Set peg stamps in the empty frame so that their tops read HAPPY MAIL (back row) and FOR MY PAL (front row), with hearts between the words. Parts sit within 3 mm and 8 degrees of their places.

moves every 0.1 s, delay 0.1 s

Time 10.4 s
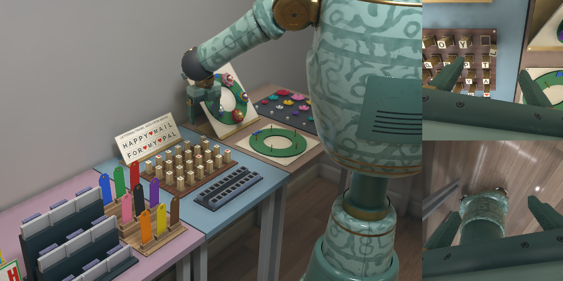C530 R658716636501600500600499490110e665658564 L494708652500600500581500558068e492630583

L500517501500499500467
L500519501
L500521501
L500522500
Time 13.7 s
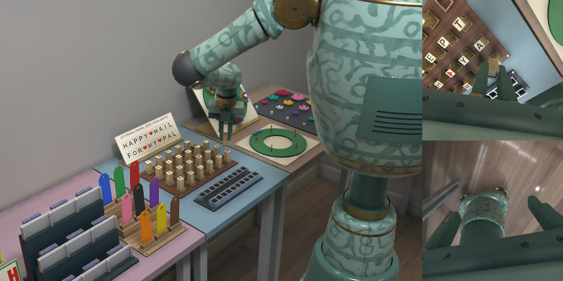C530 R658716636500600500600499490110e665658564 L516713626500600501597500477015e485627567

L526502468500531500500
L520503476500526500500
L513506484500518500500
L507506492499510500500
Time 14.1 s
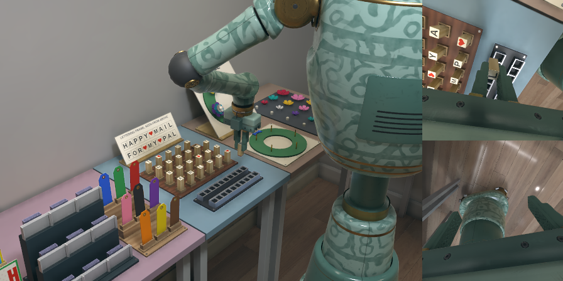C530 R658716636500600500600499490110e665658564 L526714614500600501579501438015e484627565

hold
L500500499
hold
hold
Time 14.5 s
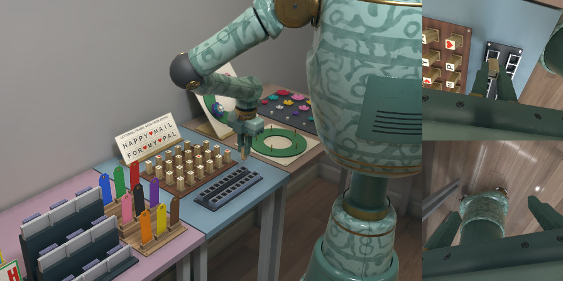C530 R658716636500600500600499490110e665658564 L527716612500600500575500434015e485627565

L500505500
L500512500
L500518500
L500521500
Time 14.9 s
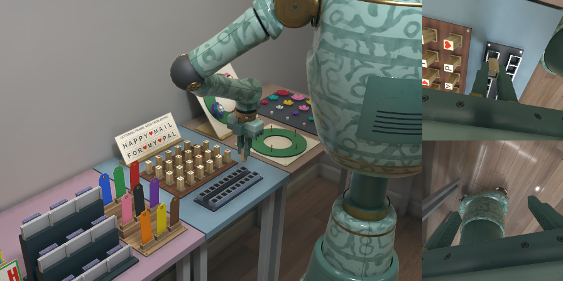C530 R658716636500600500600499490110e665658564 L527719612500600500575500434015e487630564

L501520500
L501517500
L500512500
L500507500
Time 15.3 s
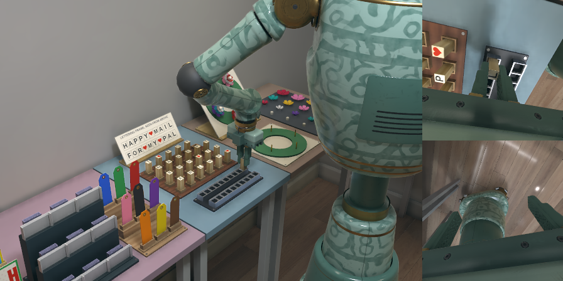C530 R658716636501600500600499490110e665658564 L527727612500600500575500434015e490634564

L500503500
hold
hold
L500501500500500500517
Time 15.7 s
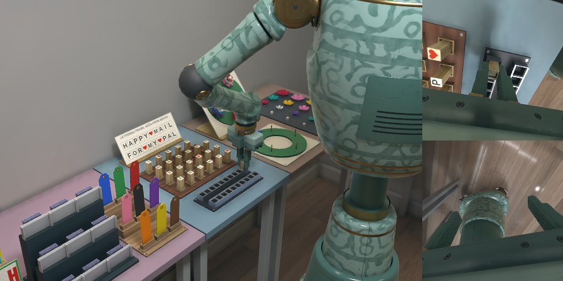C530 R658716636500600500600500490110e665658564 L527728612500600500575500434015e490634564

hold
hold
hold
L500497499
L500491499
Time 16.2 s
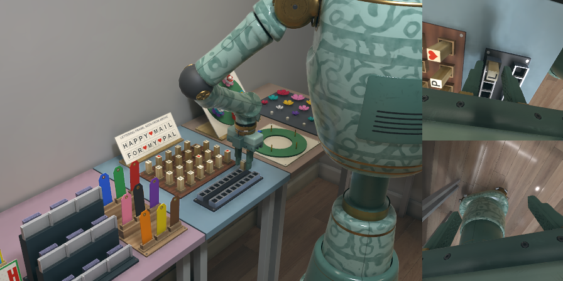C530 R658716636501600500600499490110e665658564 L527729612500600500575500434032e490634564

L499484500
L497478500
L490480500
L480488499
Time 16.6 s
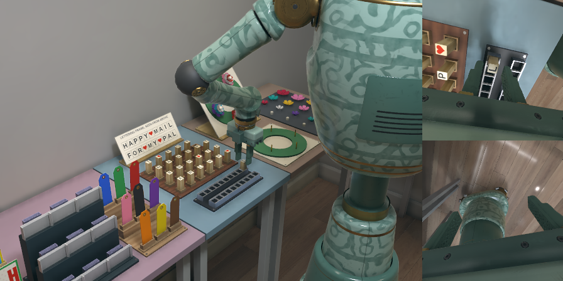C530 R658716636500600500600500490110e665658564 L526721612500600500575500434032e486629564

L468495498
L457498498
L451499499
L449500498e487476497
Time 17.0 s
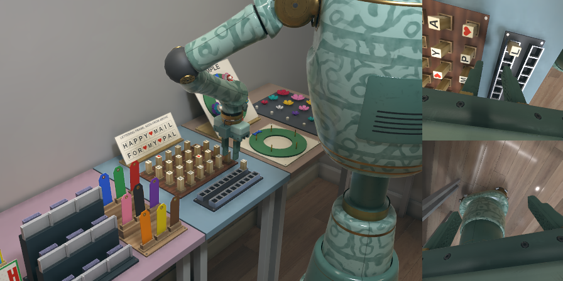C530 R658716636500600500600500490110e665658564 L511719612500600500575500434032e479619564

L448500498e490479498
L448500498e492482500
L448499499
L448499498
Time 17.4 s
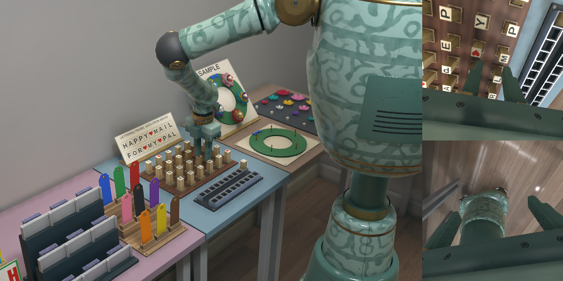C530 R658716636501600500600499490110e665658564 L489719611500600500575500434032e476611564

L447499499
L448500498
L451500498
L454500498500500500500
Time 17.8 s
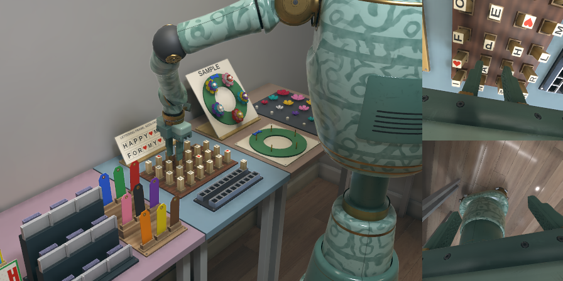C530 R658716636500600500600500490110e665658564 L466719610500600500576500434032e475610564

L462502499
L472506499
L483513499
L493519499
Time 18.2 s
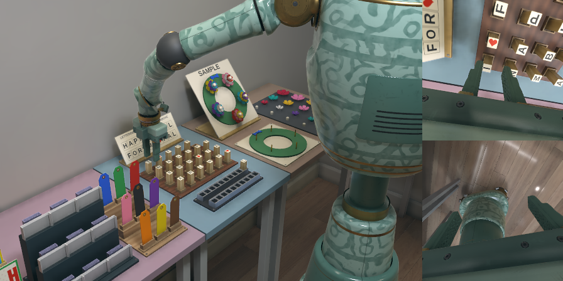C530 R658716636500600500600499490110e665658564 L451721610501600500576500435032e479617566

L499519500
L501515500
L501508500
L501503500
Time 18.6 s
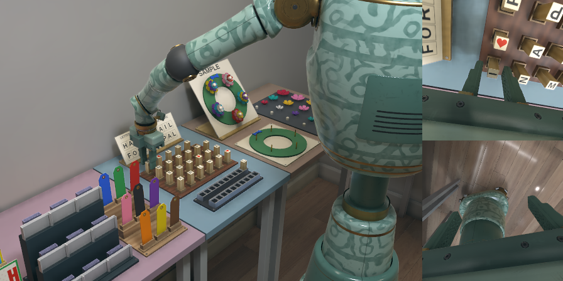C530 R658716636501600500600499490110e665658564 L450728610501600500576500435032e483624568

hold
hold
hold
L500499500500500500468
hold
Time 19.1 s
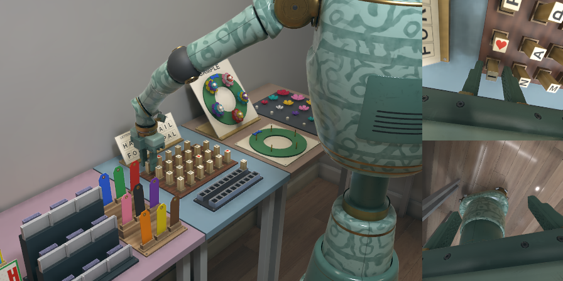C530 R658716636501600500600499490110e665658564 L451729610500600500576500434032e483624568

hold
L500500499
L500497499
L500491500
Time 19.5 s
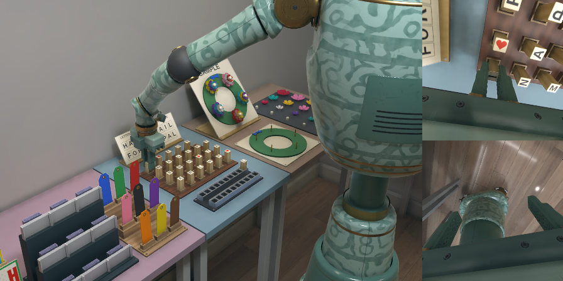C530 R658716636501600500600499490110e665658564 L451729610500600500576500435015e483624568

L500482500
L501471500
L508469500
L519473500
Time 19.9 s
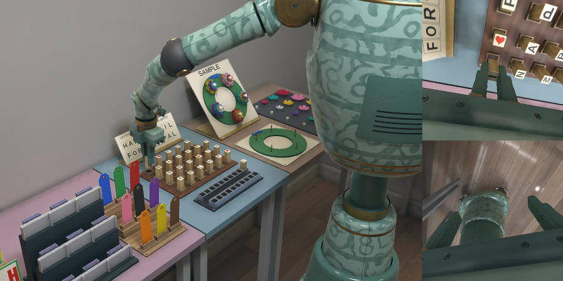C530 R658716636501600500600499490110e665658564 L451720610500600500576501434015e476612564

L531482499
L542492499
L548498499
L551499499
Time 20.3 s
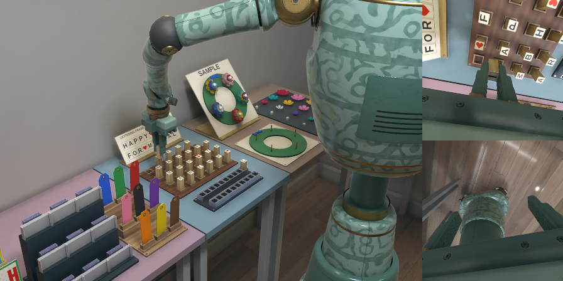C530 R658716636501600500600499490110e665658564 L466714609500600500576500434015e473602565

L553499499
L554499499
L553500499
L553500499
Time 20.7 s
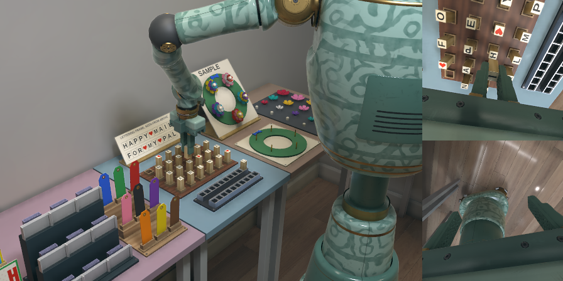C530 R658716636501600500600499490110e665658564 L488713609500600500575500434015e473604564

L553500499
L553500499
L549500499
L543501499
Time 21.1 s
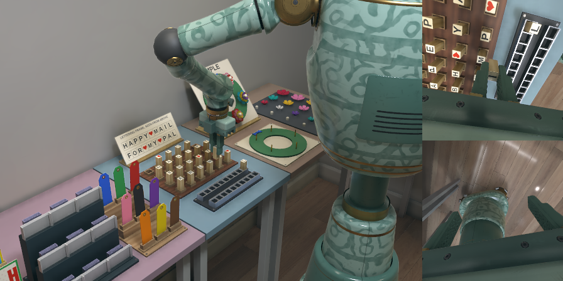C530 R658716636501600500600499490110e665658564 L511714609500600500575500434015e478615563

L534503499
L522506499
L512506500
hold
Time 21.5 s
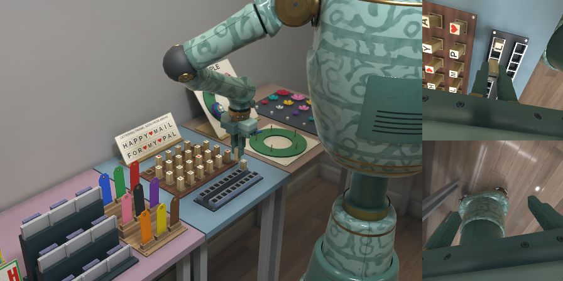C530 R658716636501600500600499490110e665658564 L523715609500600500576500434015e482623563

hold
hold
hold
L500505499
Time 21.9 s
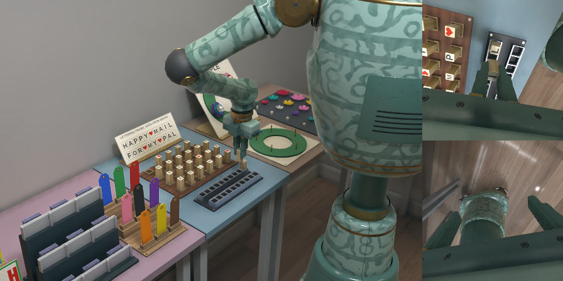C530 R658716636500600500600499490110e665658564 L524716609501600500576500434015e482623563

L500512499
L500518500
L500521501
L500520500
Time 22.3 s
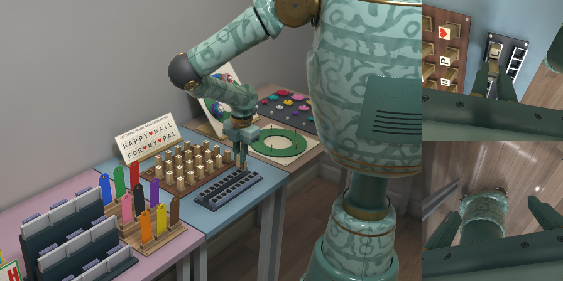C530 R658716636501600500600499490110e665658564 L524723609501600500576499435015e485628562

L500517500
L500512499
L500507500
L500503500
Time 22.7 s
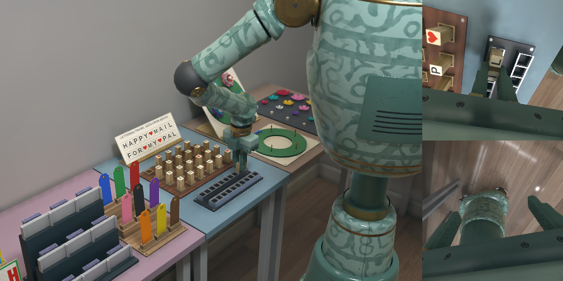C530 R658716636501600500600499490110e665658564 L524729608501600500576500434015e488631562

hold
hold
L500501500500500500517
hold
hold
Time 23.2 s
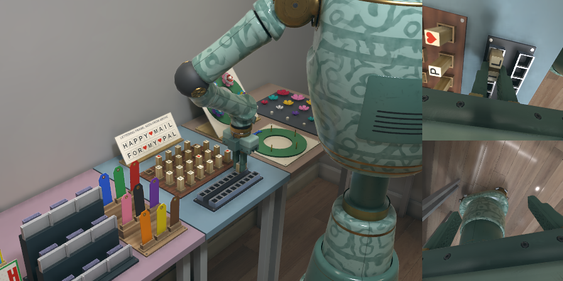C530 R658716636500600500600499490110e665658564 L524729608501600500576499434032e488632562

hold
L501496500e500500497
L501490500
L499484499
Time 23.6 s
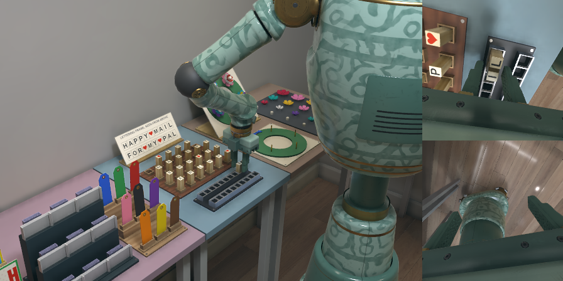C530 R658716636500600500600500490110e665658564 L524727609501600500576499434032e488631561

L495478500
L488479500
L478487500
L467494501
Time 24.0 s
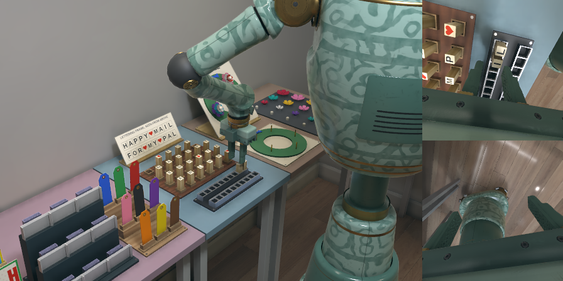C530 R658716636500600500600500490110e665658564 L519720608500600500576500434032e482623562

L456498502
L449500501
L447500501
L446499502
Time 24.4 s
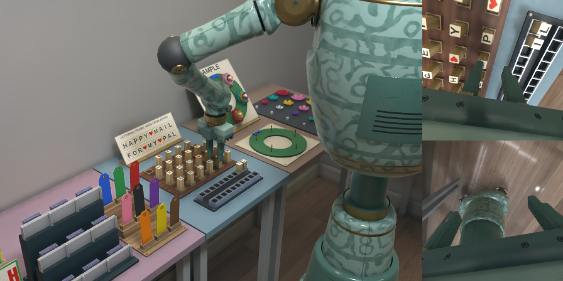C530 R658716636500600500600499490110e665658564 L498719609501600500575499434032e477613563

L446499502
L449499501
L452500501
L459502501
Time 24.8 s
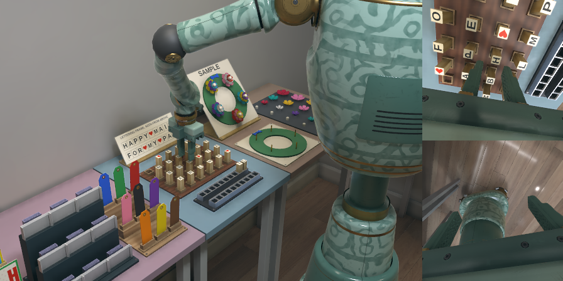C530 R658716636500600500600500490110e665658564 L476719610501600500576499435032e475608564

L470506501
L482512500
L492518500
L498519500
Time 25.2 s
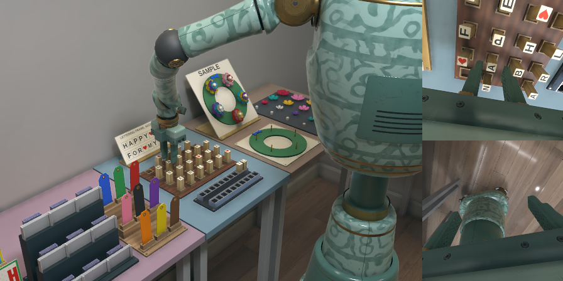C530 R658716636501600500600499490110e665658564 L467724610501600500576499435032e477614564

L501515500
L501509500
hold
hold
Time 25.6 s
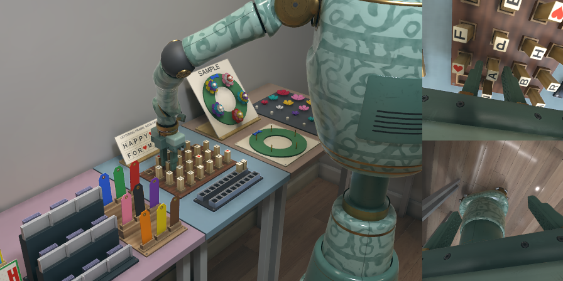C530 R658716636501600500600499490110e665658564 L467729610501600500576500434032e480619564

hold
hold
L500499500500500500468
hold
hold
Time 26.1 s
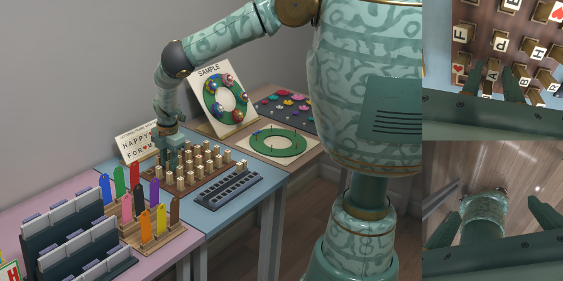C530 R658716636501600500600499490110e665658564 L467729610500600500576500434015e480619564

hold
L500499500
L500494500
L500486500
L502475499
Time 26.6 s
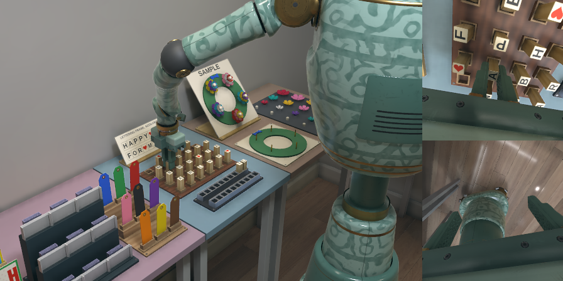C530 R658716636501600500600499490110e665658564 L467727610500600500575500434015e478616564

L505468499500500500500
L515471498
L527479497
L539488495
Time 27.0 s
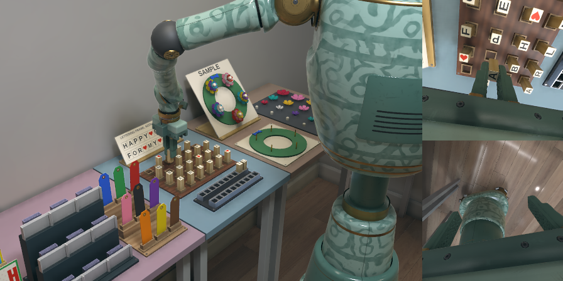C530 R658716636501600500600499490110e665658564 L471715610500600500575500434015e473602565

L548495494
L553500493
L554501493
L554500494e506522491
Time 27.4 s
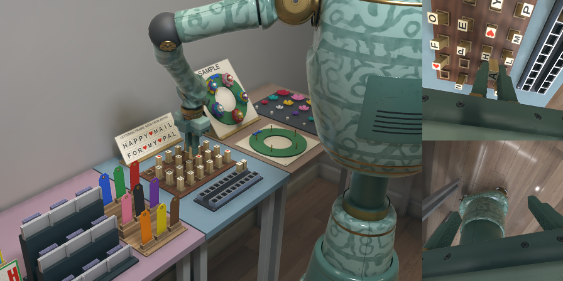C530 R658716636501600500600499490110e665658564 L492713607500600500575500434015e473604564

L553500494
L549501494
L541501496
L529504497
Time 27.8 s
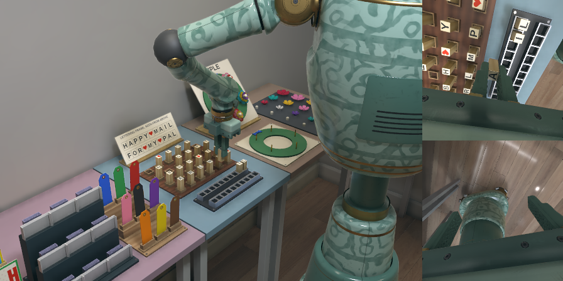C530 R658716636500600500600500490110e665658564 L514714605500600500575500434015e477615561

L518506498
L509505498
L503502499
hold
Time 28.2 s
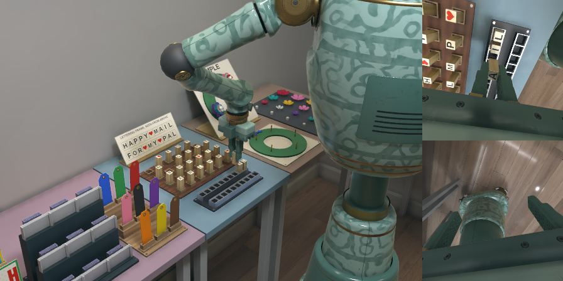C530 R658716636501600500600499490110e665658564 L520716604500600500576500434015e480620560

hold
L500505500
L500512500
L500518500
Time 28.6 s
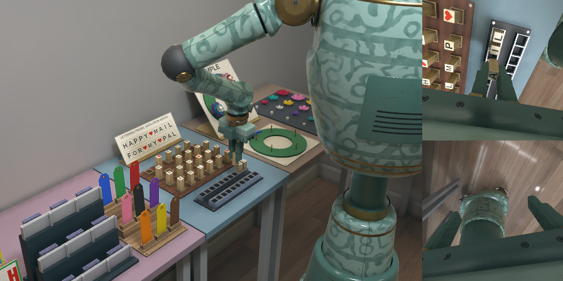C530 R658716636500600500600499490110e665658564 L520718604500600500576500435015e481622560

L500521500
L500520500
L500517500
L500512500
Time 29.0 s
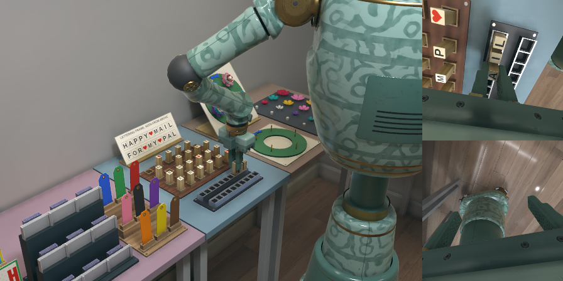C530 R658716636501600500600499490110e665658564 L520727604500600500575500434015e485627560

L500507500
L500503500
hold
hold
L500501500500500500517
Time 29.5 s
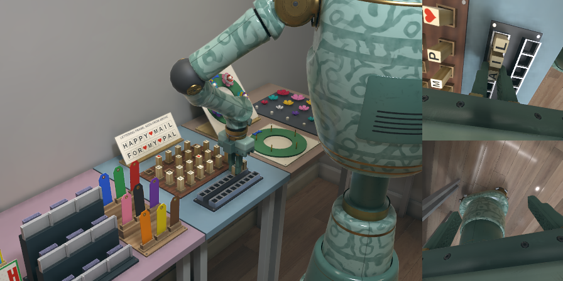C530 R658716636500600500600500490110e665658564 L520729604500600500576500434015e486629559

hold
hold
hold
L500496499
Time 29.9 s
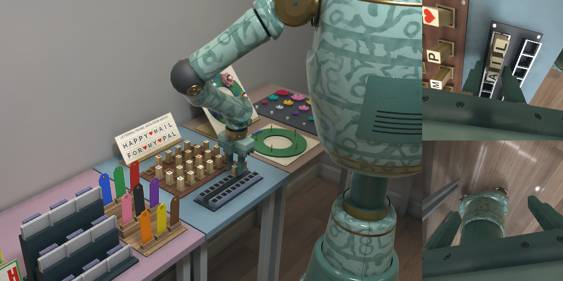C530 R658716636501600500600499490110e665658564 L520729604500600500576500434032e486629559

L500491499
L499484500
L497478501
L490479504
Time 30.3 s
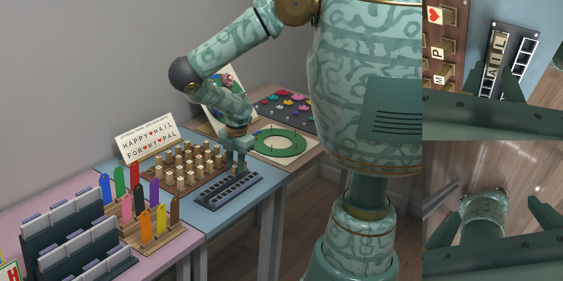C530 R658716636501600500600499490110e665658564 L520724604500600500576500435032e482624560

L480487507
L471495510
L464498512
L466501512
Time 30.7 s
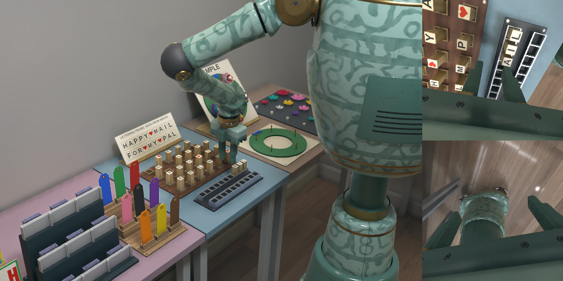C530 R658716636500600500600500490110e665658564 L510719608500600500576500434032e478617562

L473506509
L484513505
L493519502
L498519500
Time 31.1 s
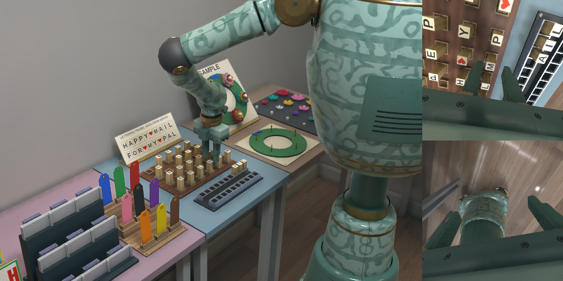C530 R658716636500600500600499490110e665658564 L500723611501600500576499434032e480619563

L500514500
L500508500
hold
hold
